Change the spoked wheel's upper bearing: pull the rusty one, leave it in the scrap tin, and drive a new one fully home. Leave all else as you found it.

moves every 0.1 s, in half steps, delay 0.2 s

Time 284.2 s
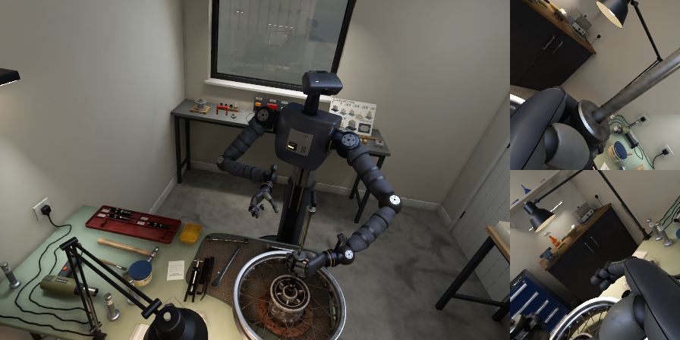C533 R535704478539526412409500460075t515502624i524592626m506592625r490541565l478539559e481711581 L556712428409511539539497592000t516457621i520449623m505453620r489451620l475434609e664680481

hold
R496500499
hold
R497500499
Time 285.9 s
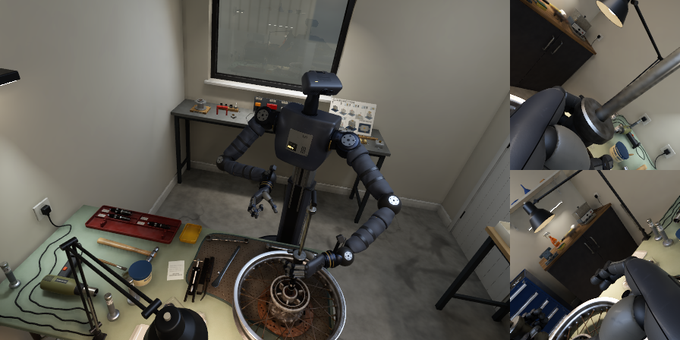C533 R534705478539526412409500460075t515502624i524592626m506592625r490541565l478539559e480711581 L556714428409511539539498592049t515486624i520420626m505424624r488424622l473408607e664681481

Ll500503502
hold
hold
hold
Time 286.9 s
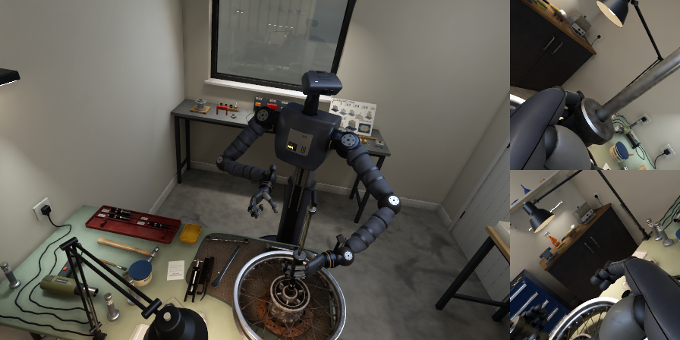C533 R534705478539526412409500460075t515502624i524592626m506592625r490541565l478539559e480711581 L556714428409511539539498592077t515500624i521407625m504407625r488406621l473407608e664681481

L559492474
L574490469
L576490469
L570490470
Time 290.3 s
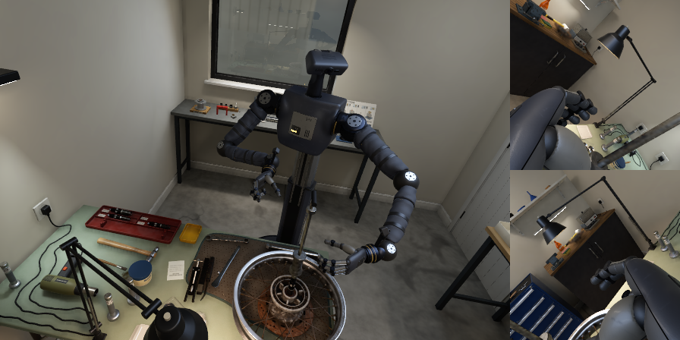C533 R535682478539526412409500460075t515502624i524592626m506592625r490541565l478539559e480688581 L583688415409511539539498592077t515500624i521407625m504407625r488406621l473407608e670651482

L506488500t500495500i500506500m500505500r500506500l500505501
L511474496t500488500i500513500m500512500r500513500l500512501
L520456491i500513500r500513500l499513501
L527438487t500489500i500513500m500512500r500512500
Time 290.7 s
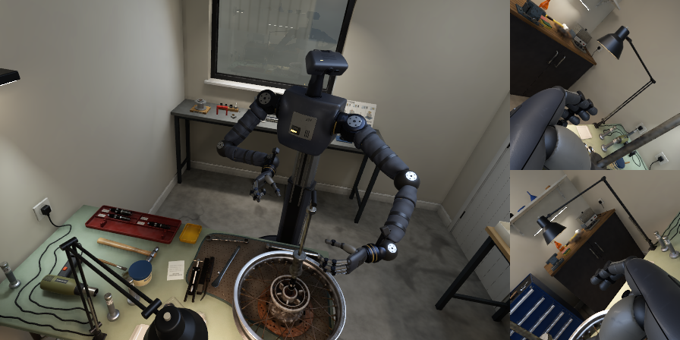C533 R534682478539526412409500460075t515502624i524592626m506592625r490541565l478539559e480688581 L584686415409511539539498592072t515497624i521410625m504410626r488409621l473411609e671651482

L532422483500496500500t500490500i500505500r500505500
L530414482501488502500t500491500i500505500m500505500r500505500l500503500
L521416480503472503500t500497500i500503500m500504500r500504500
L507426483507458502500t500501500i501500500m499501500
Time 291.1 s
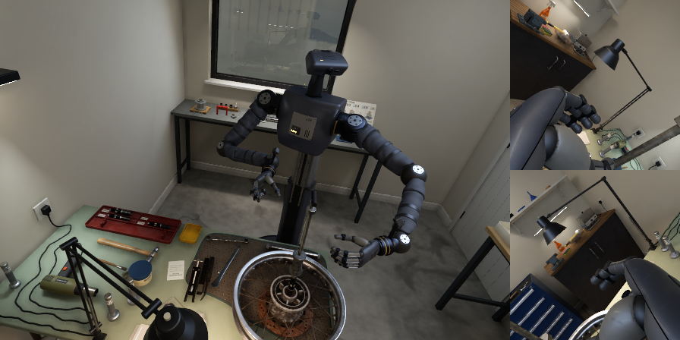C533 R534682478539526412409500460075t515502624i524592626m506592625r490541565l478539559e480688581 L590672412408511537537498593045t515483625i521424625m505423626r488422621l472421609e675644483

L498446488509458501500t500493498i500504499m500503499
L492466494510462499500t500498500i500501500m500501500
L487476494510464499500t500492499i500504500m500503500
L487476494510464499500t500502500i500499500m500499500
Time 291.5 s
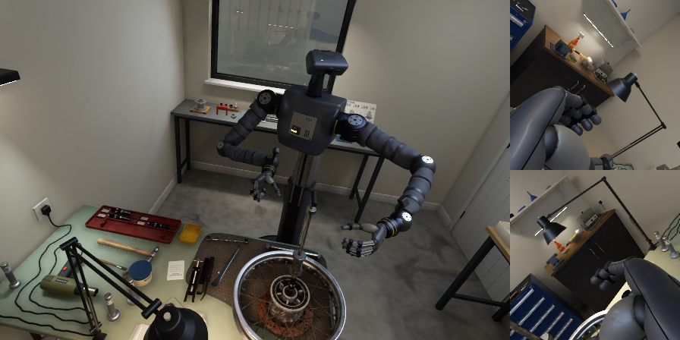C533 R535682478539525412409500460075t515502624i524592626m506592625r490541565l478539559e480688581 L591658408401509513512494599040t515481624i521426625m504426625r488426621l472424609e685637490

L485474494515462495500t500502500m499500500e504510507
L484468497523454488500m500499500e494506496
L479464501530450484500i500500501e480498479
L480458502534450480500e460498461
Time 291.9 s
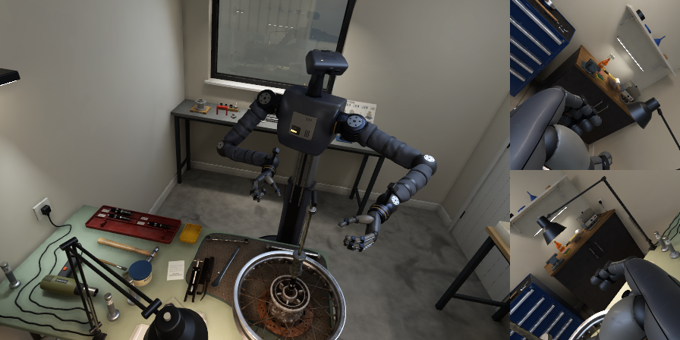C533 R535682478539526412409500460075t515502624i524592626m506592625r490541565l478539559e480688581 L588652405403513482480483596037t515478624i521427625m504427625r488426621l472424609e687637492

L478458505541454476500e443492447
L479460507546458472500e422482435
L478456511553462468500
L478448518560466463500
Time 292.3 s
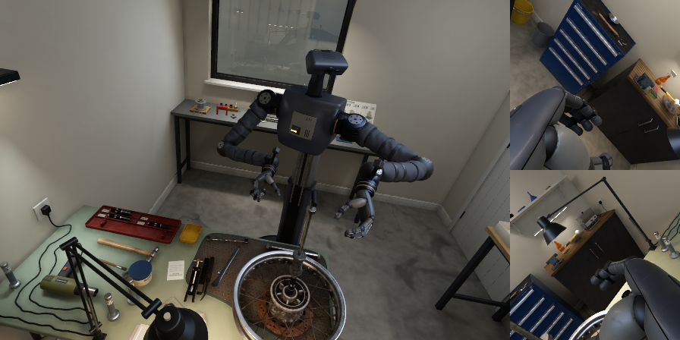C533 R534682478539525412408500460075t515502624i524592626m506592625r490541565l478539559e480688581 L584644405418537456444465575037t515479624i521427626m504427625r488426621l472424609e680637485

L478446524560474463500
L478452524553482470500e388434461
L482458523548488474500e413422480
L486460521545490477500e424404494
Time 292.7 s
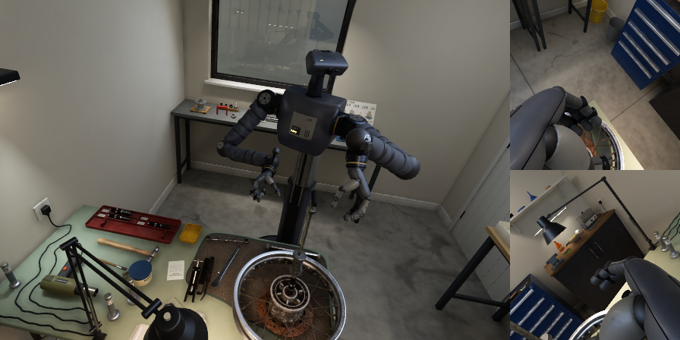C533 R534682478539526412408500460075t515502624i524592626m506592625r490541565l478539559e480688581 L581635410442573464420457542037t515479624i521427626m504427625r488426621l472424609e655628471

L480466523543492477500e429388509
L473470528542494480500e425382523
L466472530537494484500e422394530
L456486532525496487500e427434526
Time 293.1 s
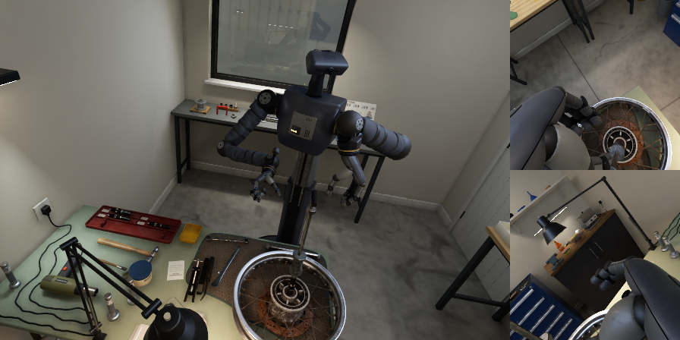C533 R535682478539526412408500460075t515502624i524592626m506592625r490541565l478539559e480688581 L577628417459591490410462522037t515479624i521427626m504427625r488426621l472424609e637607469

L449506532515500493500e442466517
L458530525508500497500e468484511
L472542516e485490507
L485546507e498498501
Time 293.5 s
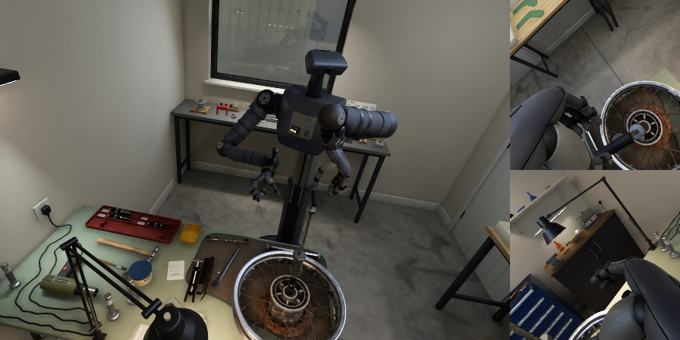C533 R534682478539525412408500460075t515502624i524592626m506592625r490541565l478539559e480688581 L567627424466594504407466514037t515479624i521427626m504427625r488426621l472424609e622591474

L495538504e505504496
L499528503
L498518501t500496501i500507500m500505500r500505500l500504500
hold
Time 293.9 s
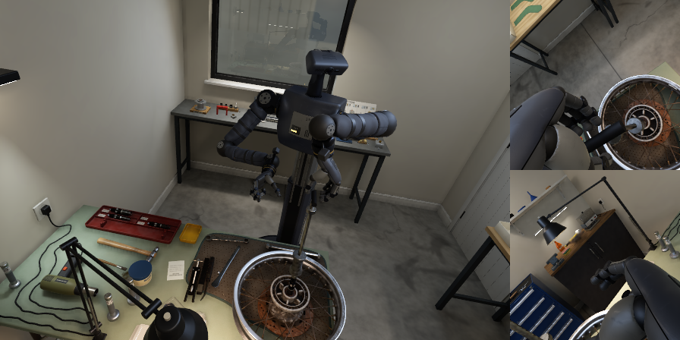C533 R535682478539526412409500460075t515502624i524592626m506592625r490541565l478539559e480688581 L564636426466594505407466514037t515479624i521427626m504427625r488426621l472424609e620590475

L500502500t500496500i500507499m500505500l500504500
Lt500494500i500507500m500505500r500505500l500505500
Li500506500m500505500l500505500
Lt500495500i500505500m500505500r500505500l500505500
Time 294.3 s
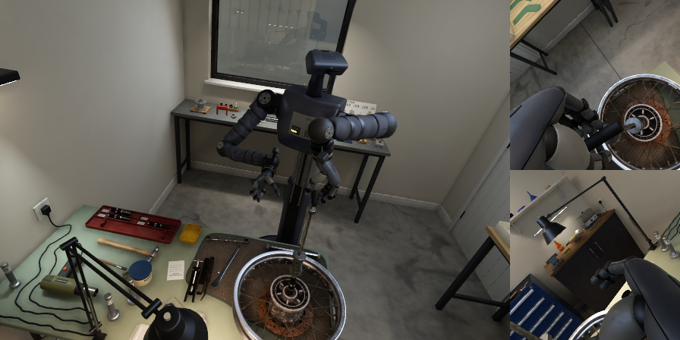C533 R534682478539526412409500460075t515502624i524592626m506592625r490541565l478539559e480688581 L564638426466594505407466514027t515475625i521435625m504432625r488431621l472428609e621592474

Lt500495500i500502500m500505500r500505500l500506500
Lt500495500m500505500r500505500l500506500
Lt500495500m500505500r500505500l501506500
Lt500497499i500504499m500501499r500507500l501507500
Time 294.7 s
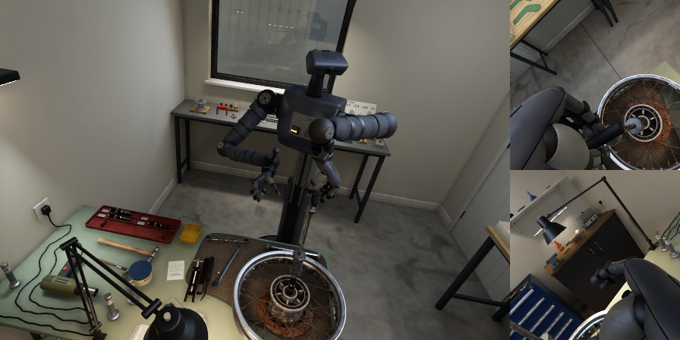C533 R535682478539526412409500460075t515502624i524592626m506592625r490541565l478539559e480688581 L564638426466594505407466514016t515469625i521438626m504438625r488437621l472435609e621592474

Lt502478491i499514495m500506497r500503499
Lt505461480i499523490m500511495r500505498
L498500501500504500500t507454471i499528486m501514493r501507497
L498500501500512500500t506456473i498528486r501507497
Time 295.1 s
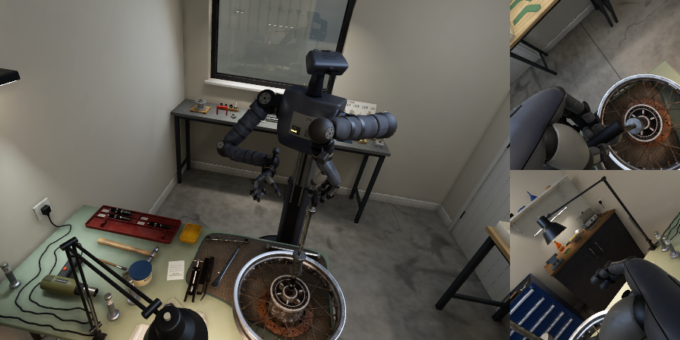C533 R535682478539526412409500460075t515502624i524592626m506592625r490541565l478539559e480688581 L564638426466594505407466514012t516466624i521440626m504439625r487441622l473443609e621592474

L500500500500526500500t505455473i497529486l500501500
L499500498500546500500t505456473i498530485m500514493
L499500496500566500500r500504499
L497500497500582500500e527498499
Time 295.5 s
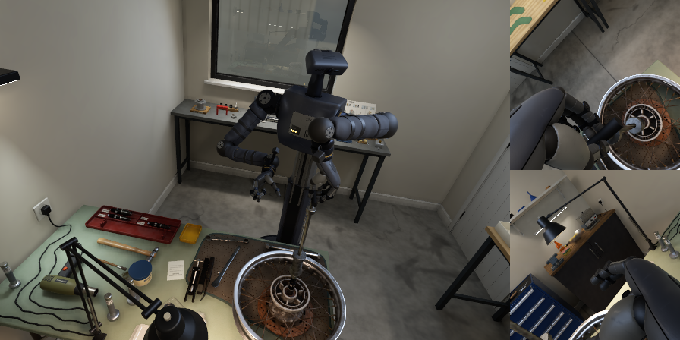C533 R534682478539525412409500460075t515502624i524592626m506592625r490541565l478539559e480688581 L564638426467594510410466528010t517464624i521439626m505440625r488443621l473444609e622592474

L495500497500590500500
L493500498500594500500
L491500499500594500500e528508497
L490500501500594500500e527510498
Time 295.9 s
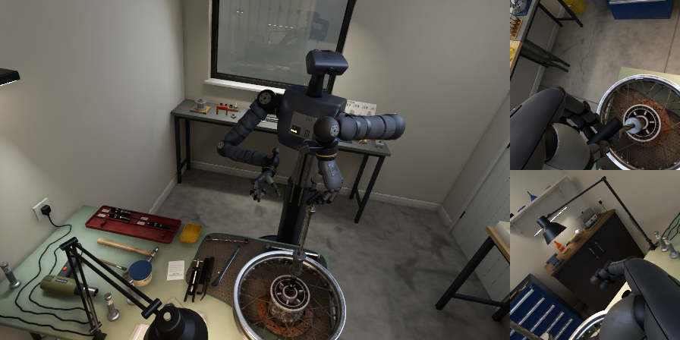C533 R535682478539526412409500460075t515502624i524592626m506592625r490541565l478539559e480688581 L564638426480594527444466576010t517464624i522439626m504440625r488443621l473444609e628592474

L491500503500594500500e524514496
L491500505500594500500t503457473i498531484r501504499e522516495
L490500508500596500500e515518493
L490498509501596502500e510520492
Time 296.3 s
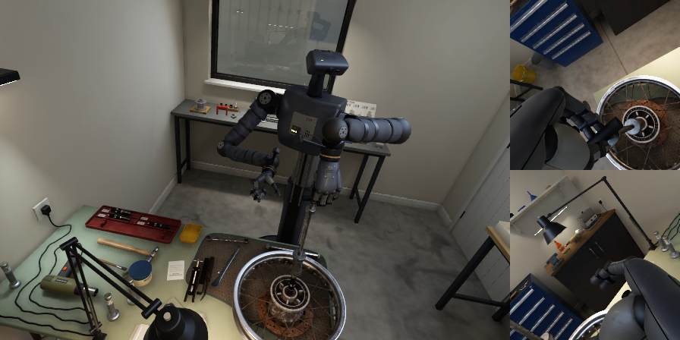C533 R535682478539526412409500460075t515502624i524592626m506592625r490541565l478539559e480688581 L564638425503594534508466594010t517464624i522439626m504440625r488443621l473444609e633594473

L492498509503594501500e502522493
L493498511502594499500e496520495
L494498513500596500500e489520493
L496498514500596500500t502457474i499532484r500504498e485518492
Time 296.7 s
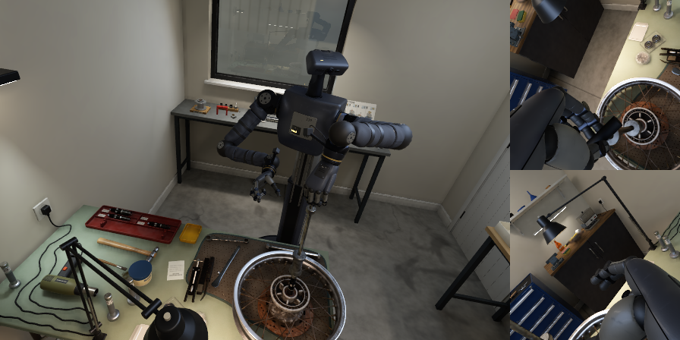C533 R535682478539526412409500460075t515502624i524592626m506592625r490541565l478539559e480688581 L564638425525594523568466565010t517464623i520438626m504440625r488444621l473444609e635599471

L498498513502594499500e477516493
L499498515502594499500e470514493
L501498515502596499500e467512496
L503498514502596499500e463508497
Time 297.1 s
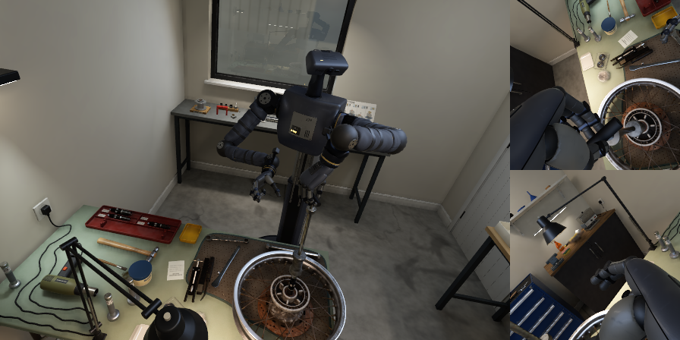C533 R534682478539526412408500460075t515502624i524592626m506592625r490541565l478539559e480688581 L564638426534594500594466504010t517464623i521439626m504440625r488443621l473444609e632602470

L504498513502592499500e463508497
L504498511502582499500e466504501
L506498511501568497500
L505498509501548497500
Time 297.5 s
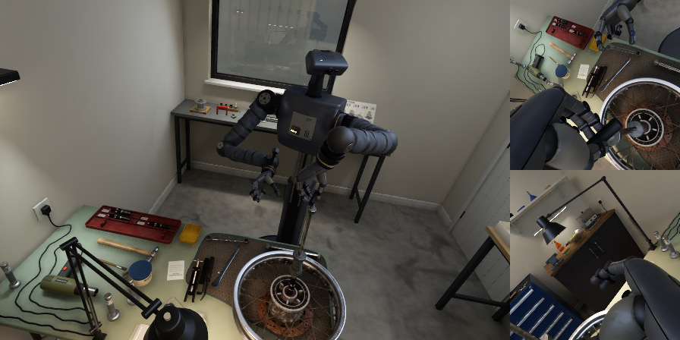C533 R534682478539526412408500460075t515502624i524592626m506592625r490541565l478539559e480688581 L564638426526594478574466442010t517464623i521439626m504440625r487443621l473444609e624605469

L504498507502528499500
L504498507502512499500
Lt501457474
hold
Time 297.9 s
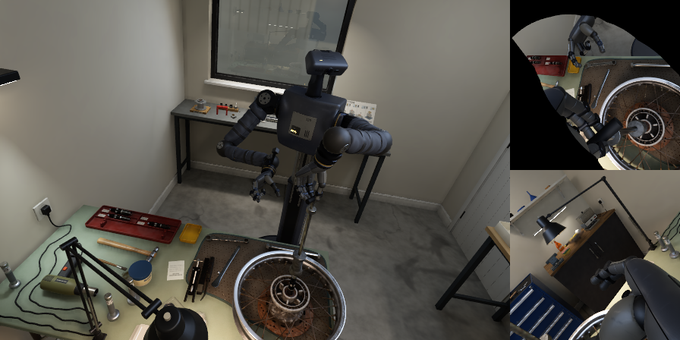C533 R534682478539526412409500460075t515502624i524592626m506592625r490541565l478539559e480688581 L564638426518594471553466422010t517464624i521439626m504440625r487443621l473444609e620605469

hold
Lt500470486i499521491m501509496r501503499
Lt500492498i500505499m500502499r500501500
Lt500501500i500499500m500499500r500499500l500499500
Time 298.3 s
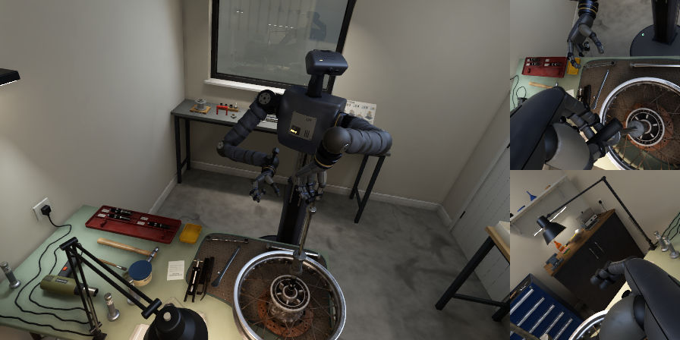C533 R534682478539526412409500460075t515502624i524592626m506592625r490541565l478539559e480688581 L564638426518594471552466422010t516464623i521439626m504440625r487443621l473444609e620605469

Lt500502500i499497500m500498500r500498500l500497500
Lt500502499i499496500m500496500r500496500l500496500
Lt501505499i500495500m500495500r500494500l500493500
Lt500512500i500491500m500490500r500489500l498486500
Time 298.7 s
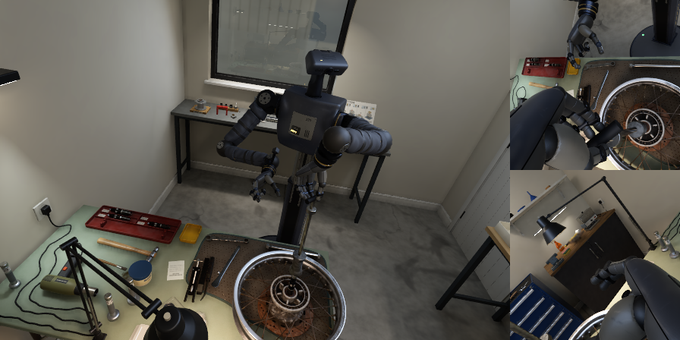C533 R534682478539526412409500460075t515502624i524592626m506592625r490541565l478539559e480688581 L564638426518594471552466422015t516468624i522437626m504438625r488441621l473442609e620605469

Lt500510500i500493499m500493500r500490500l499487500
Lt499506501m500495500l500490500
Li500499499
L501496502t499499500
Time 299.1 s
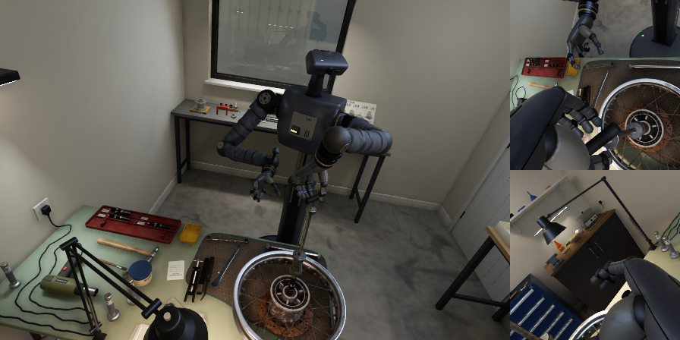C533 R534682478539526412409500460075t515502624i524592626m506592625r490541565l478539559e480688581 L564638427519594471552466422034t516478624i521429626m504429625r487430621l471429610e620605469

L501490502t500499500r500499500
L500484500500496500500
L500476500500486500500
L498472501500470500500
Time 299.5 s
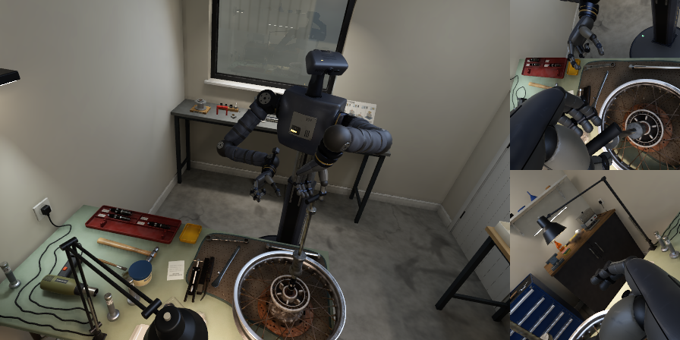C533 R535682478539526412409500460075t515502624i524592626m506592625r490541565l478539559e480688581 L564636427519594471552466422035t515478624i521428625m504428625r487428621l472426610e620605469

L497476499500448500500
L497482497500426500500e524486503
L497490497500410500500e537486503
L499496496500400500500e543490503
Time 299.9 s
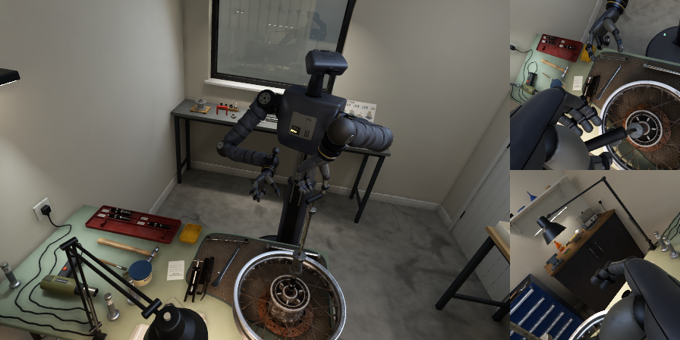C533 R534682478539525412409500460075t515502624i524592626m506592625r490541565l478539559e480688581 L564631427527594479574466442035t515478624i521428625m504428625r487428621l472426610e620602470

L498500494500396500500
L498498494498396501500
L498500494498396501500e534484508
L501500496501396502500
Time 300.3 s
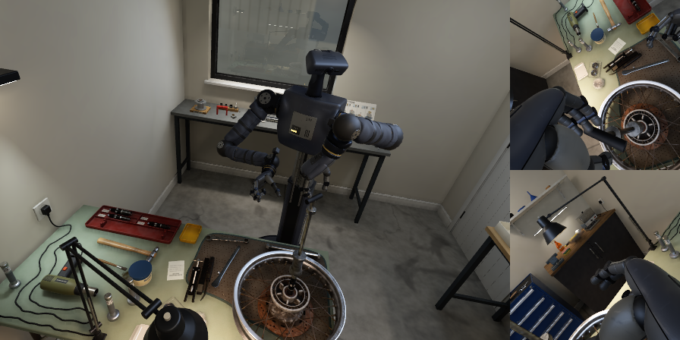C533 R535682478539526412409500460075t515502624i524592626m506592625r490541565l478539559e480688581 L564630427535594503593465509035t515478624i521428625m504428625r487428621l472426610e628600470

L503500495501394502500
L503500495500394500500e508476512
L503500497500396500500
L503498497500396500500
